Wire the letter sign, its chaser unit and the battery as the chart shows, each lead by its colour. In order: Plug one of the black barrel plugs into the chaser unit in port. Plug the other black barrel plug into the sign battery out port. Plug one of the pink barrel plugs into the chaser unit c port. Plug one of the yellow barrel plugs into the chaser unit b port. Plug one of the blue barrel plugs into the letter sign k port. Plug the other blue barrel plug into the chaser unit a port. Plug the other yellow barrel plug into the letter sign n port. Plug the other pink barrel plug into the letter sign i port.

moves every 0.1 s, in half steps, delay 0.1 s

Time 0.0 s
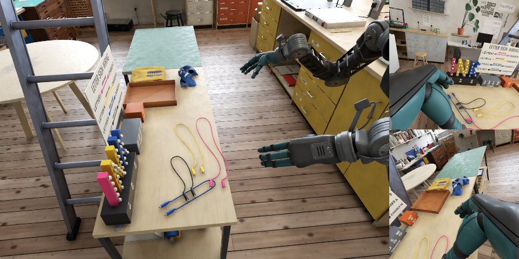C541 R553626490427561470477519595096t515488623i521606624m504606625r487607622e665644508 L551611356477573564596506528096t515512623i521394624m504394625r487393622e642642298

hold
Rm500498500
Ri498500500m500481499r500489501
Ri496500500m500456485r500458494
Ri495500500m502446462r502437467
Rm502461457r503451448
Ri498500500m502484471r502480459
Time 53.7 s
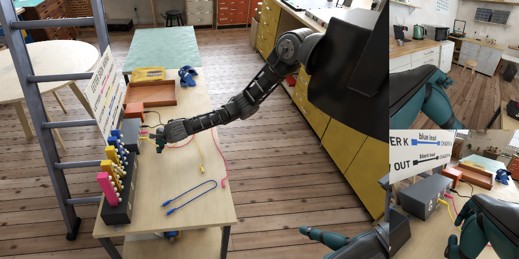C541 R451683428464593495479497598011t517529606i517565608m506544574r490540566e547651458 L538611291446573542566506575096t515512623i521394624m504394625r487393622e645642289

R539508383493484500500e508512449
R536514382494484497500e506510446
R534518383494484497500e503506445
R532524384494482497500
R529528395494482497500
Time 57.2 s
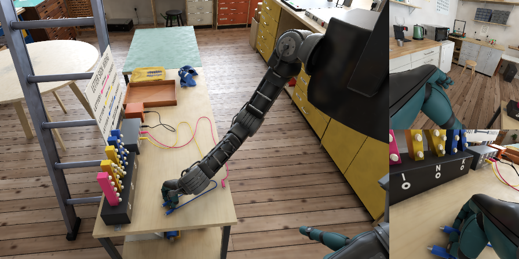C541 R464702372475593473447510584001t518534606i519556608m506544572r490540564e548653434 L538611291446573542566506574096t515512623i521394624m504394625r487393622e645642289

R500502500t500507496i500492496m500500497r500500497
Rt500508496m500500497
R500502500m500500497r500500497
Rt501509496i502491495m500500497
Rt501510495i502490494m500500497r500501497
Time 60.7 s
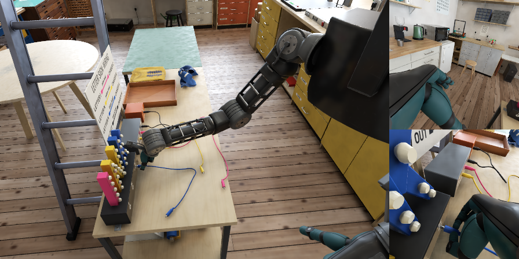C541 R435693412467590472494528596001t518535606i519556608m507545563r490543556e535646439 L538611291446573542566506574096t515512623i521394624m504394625r487393622e645642289

R491496501501500502500
hold
hold
hold
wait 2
R489496497t502512494i503487491
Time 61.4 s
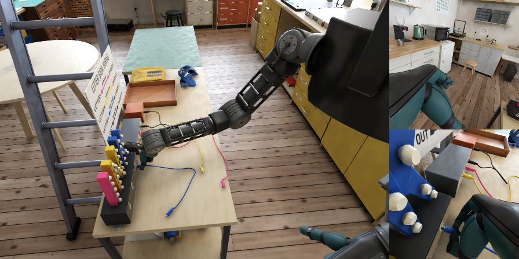C541 R434693412466590472494527596001t517535606i519556608m507545563r490543556e534646439 L538611291446573542566506574096t515512623i521394624m504394625r487393622e645642289

R485494497t502519490i504481486r500500501
R479492496t503520489i505480485
R475490496t504521488i505479484
R473490497r500500499
R473490497
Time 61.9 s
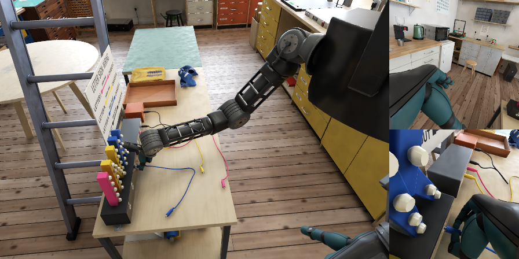C541 R432693411467590473495527596000t516536606i518556609m507545563r490543556e532645437 L539611291447573542566506574096t515512623i521394624m504394625r487393622e645642289

hold
hold
hold
R491494501t504515492i504483488
R500498500t501505498i501494497
R507502500498502501500t500499500i500501500
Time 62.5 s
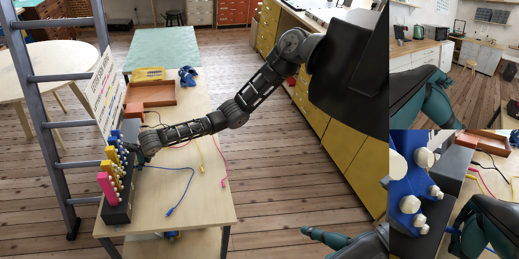C541 R432693411466590472494527596000t515536606i518556609m507545563r490543555e533645438 L538611291446573542566506575096t515512623i521394624m504394625r487393622e645642289

R515506498500504500500t500497500i500503500
R523510496500508500500t500495502i500504500
R528512496501508502500t499496501
R520506498501506502500t500500499
R507502500t501502499i499503500m500499504r500499503
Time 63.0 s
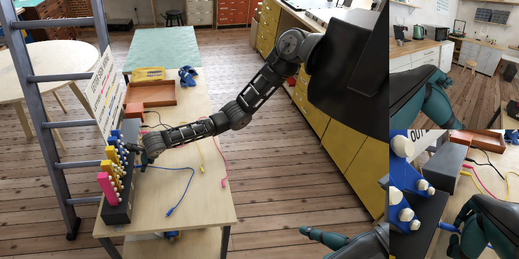C541 R436694411464590474498527596007t515531607i518560609m507545563r490543555e536647438 L538611291446573542566506574096t515512623i521394624m504394625r487393622e645642289

Ri500502499m500498507r500498506
Rt502501500i500501499m500498507r500498508
Rm500500506
Rt501500500m500501504r500500504
R507490500500496500500t500496500i499503500m500501503
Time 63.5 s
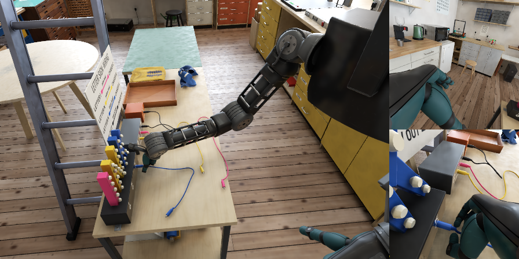C541 R437695411464590475500527596005t517533606i518562608m507543572r490540564e537648438 L538611291446573542566506574096t515512623i521394624m504394625r487393622e645642289

R519474501503488501500t500496500r500500502e512508525
R537460492507478500500e521512536
R555452475509466499500
R567456448512460500500
R570470425513458502500
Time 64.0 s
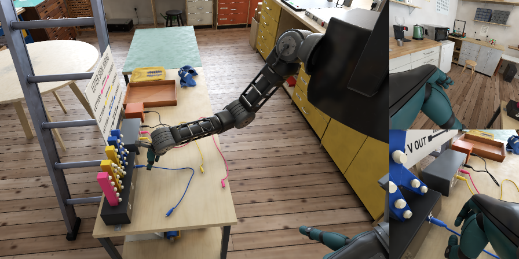C541 R446686407468591473481522596011t517529606i517565608m507544574r490540566e543651445 L538611291446573542567506574096t515512623i521394624m504394625r487393622e645642289

R567486408512458505500e522510501
R563502401512460505500e515506494
R556514398510460506500e511506487
R553526396510458506500e510506481
R546534404508456507500e508504486
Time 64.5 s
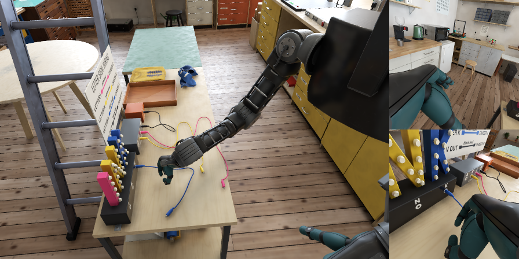C541 R461685385474593473450511586011t517529606i517565608m507544574r490540566e546652444 L538611291446573542566506574096t515512623i521394624m504394625r487393622e645642289

R536540422509456508500
R523540448508462509500
R512532472504472507500
R504520491502482503500
hold
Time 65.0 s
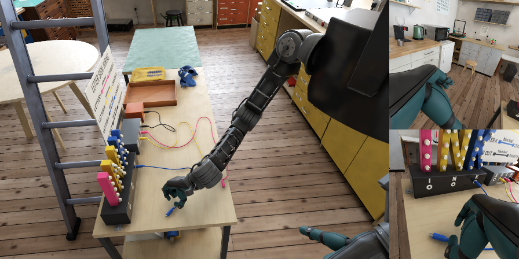C541 R470694367477593472422500563011t517529606i517565608m507544574r490540566e548653444 L538611291446573542566506574096t515512623i521394624m504394625r487393622e645642289

R500502500
hold
hold
R495512491500502500500
R490526483500504500500
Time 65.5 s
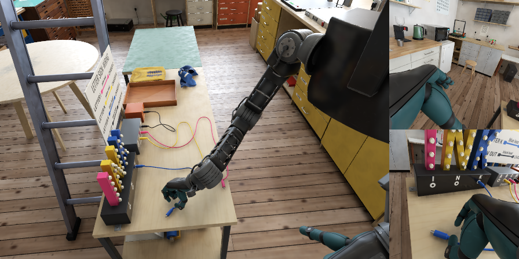C541 R469696367478593472421500561011t517529606i517565608m507544574r490540566e548653443 L538611291446573542566506574096t515512623i521394624m504394625r487393622e645642289

R489530476500506500500
R490524483500506500500
R495520491
R497514499
R500508500
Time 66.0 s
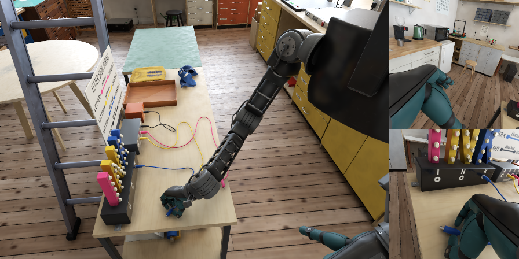C541 R467702363477593473423500564011t517529606i517565608m507544574r490540566e547653437 L538611291446573542566506575096t515512623i521394624m504394625r487393622e645642289

hold
hold
Rt501505500i501495500
hold
Rt500504500i500495500
Ri500495500
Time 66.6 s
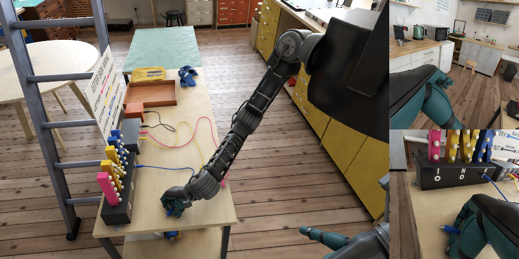C541 R467702363477593473423500564005t518533606i518561608m507544574r490540566e547653437 L538611291446573542566506574096t515512623i521394624m504394625r487393622e645642289

Rt500501500i501495500
Rt500502500i501495500
Rt500500499i500498499
Rt501505497i501495497m500500498r500500497
Rt501509495i501492494m500500497
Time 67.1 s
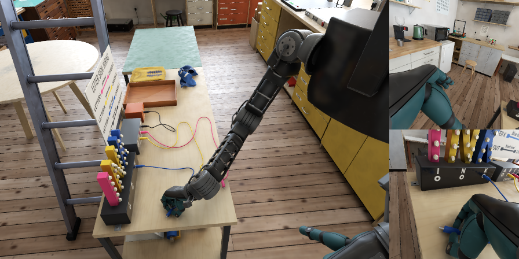C541 R467702363477593473423500564002t518533606i519556608m507544574r490540566e547653437 L538611291446573542566506574096t515512623i521394624m504394625r487393622e645642289

Rt501510495m500500497r500500497
Rt500507497i501493497m500500497r500500497
Rt500504499i501496499m500500497r500500497
Rm500500497r500500497
Rm500500497r500500497
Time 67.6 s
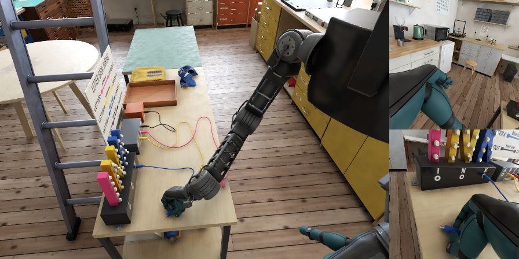C541 R467702363477593473423500564001t518534606i519556607m507544569r490541561e547653437 L538611291446573542566506574096t515512623i521394624m504394625r487393622e645642289

Rm500500497
Rm500500497r500501498
hold
Rm500501498r500501498
R500492500500502500500
R499476503501508502500
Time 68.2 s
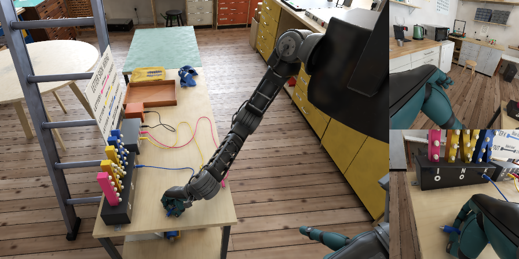C541 R467702363477593473423500564001t518534606i519556608m507544564r490542557e547653437 L538611291446573542566506574096t515512623i521394624m504394625r487393622e645642289

R497458515501516502500m500500499r500501499
R496444537501524502500e496498509
R491440568502528503500e496498525
R485446599504532502500t501506497i501495497e500500539
R482462617505532501500t501507497i501493497e504500551
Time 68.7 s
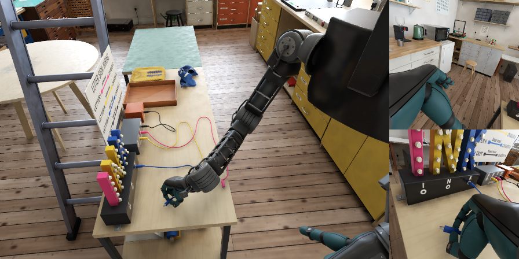C541 R466690374470593478437497577001t518534606i519556608m507545563r490543555e547653442 L538611291446573542566506574096t515512623i521394624m504394625r487393622e645642289

R480476625504530502500t501508496i501492496e506498559
R476486627504528502500t501509496e507496560
R475494628503528501500t501508496i501493496e508494558
R475502628503528501500t501504498i501496498e508492553
R472508627504526500500e507490549
